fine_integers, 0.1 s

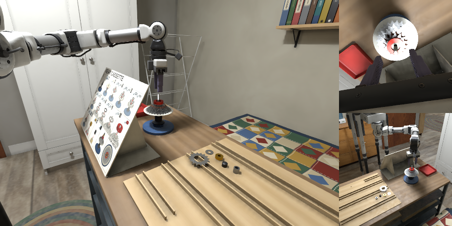R 746 64 198, 0 -1 -100, -35 -94 1, 55. Base. Camera 345 -548 377, 56 74 -38, 80 -60 3
74618,6358,19757,30811,-5612,-16,5471,0,0,0

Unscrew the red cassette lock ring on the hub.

74622,6356,19358,30897,-5627,-12,5471,-13,11,0
